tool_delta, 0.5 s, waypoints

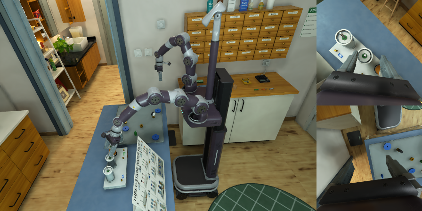R -31 810 1554, 0 100 0, 2 0 -100, 94. L -386 944 817, -42 85 -33, -62 0 79, 65. Base. Camera 1111, -4 59 81, 100 6 0

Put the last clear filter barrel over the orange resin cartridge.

R500499500 L392654430487500521500 B500500500
